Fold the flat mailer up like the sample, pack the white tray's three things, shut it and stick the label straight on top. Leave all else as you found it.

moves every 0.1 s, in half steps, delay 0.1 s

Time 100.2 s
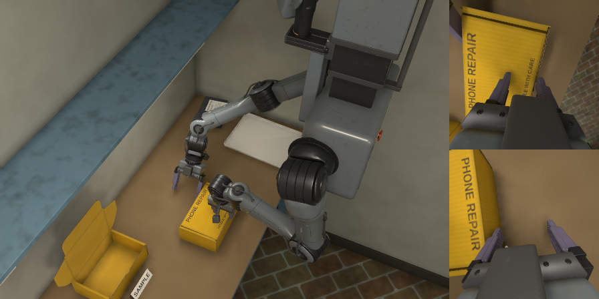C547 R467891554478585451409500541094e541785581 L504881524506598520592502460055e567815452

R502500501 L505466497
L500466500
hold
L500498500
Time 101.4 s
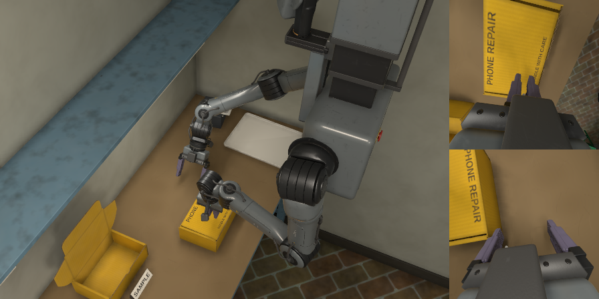C547 R472883570477584451410501545094e548784595 L494871516505599512591500459015e559816449

R541472569471552493500 L444496457488500505500
R535482555465562491460 L445496460488500505500
R531488549461566490469 L445496460490500505500
R527488548463566492500 L451496464491500503500
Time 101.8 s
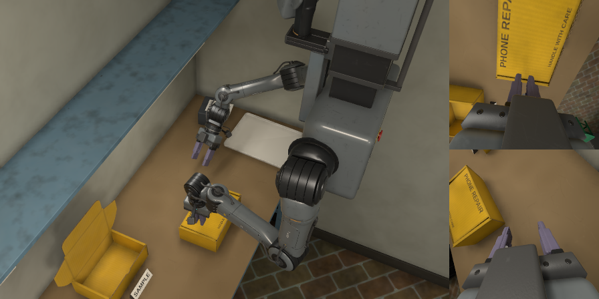C547 R481878586461574446436520574050e569787611 L481870507501600504591500459014e551817447

R529488549463566491500 L469498478493500502500
R532488552463566491500
R531490554463566491500
R531490554463566491500
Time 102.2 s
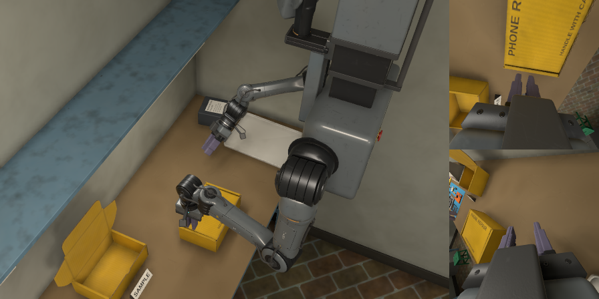C547 R488875599437563454488550586040e595795612 L476870503500600500591500459014e546817445

R529490553463566491500
R531490556463566491500
R533490556463566492500
R536492559463566492500
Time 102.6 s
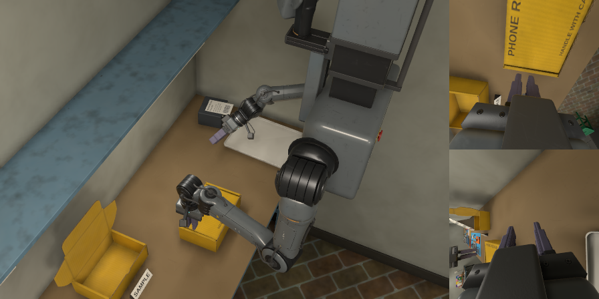C547 R494872610424558471527569567040e609798609 L476870503500600500591500459014e546817445

R546496573463562497500
R558500589463556503500
R567502601467544511500
R570504606472536514500
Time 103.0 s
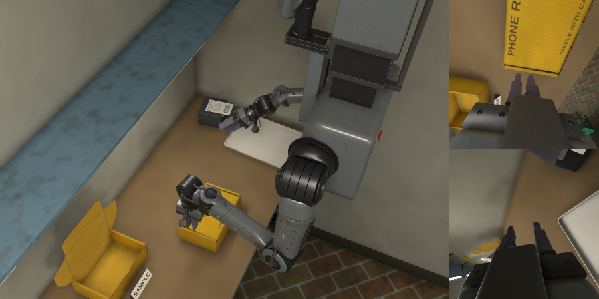C547 R505872627416553491549583527040e622800602 L476870503500600500591500459014e546817445

R571506608476532518500
R568510605478530518500
R543516591481524515500
R514520576484520510500
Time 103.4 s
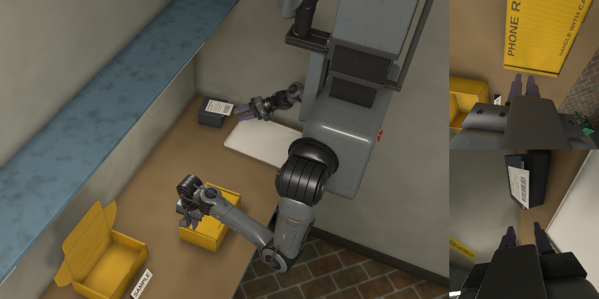C547 R521874651409541503541591500040e625800601 L476870503500600500591500459014e546817445

R498516554489514507500
R501498504500500500500
hold
L500500500
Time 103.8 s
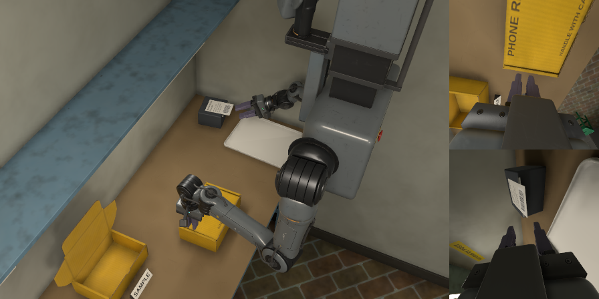C547 R521874654408539504539592496040e622800602 L476870503500600500591500459014e546817445

hold
hold
R500504519502514501500
R502508534503526503500
R503510530501526503500
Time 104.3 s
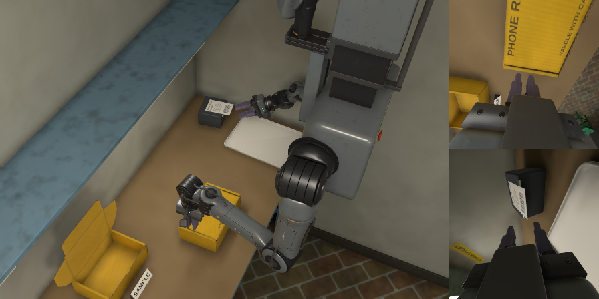C547 R521874656408539509539592495040e622801601 L476870503500600500591500459014e546817445

R502508526502522501500
R502504521502516501500
R500504513502510501500
hold
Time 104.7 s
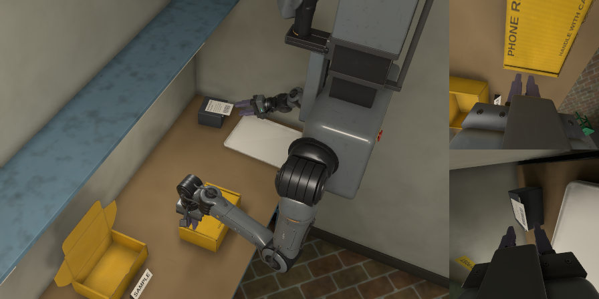C547 R521876662411538524536593490040e621804596 L476870503500600500591500459014e546817445

R499500502500502500500
R499500502
hold
hold
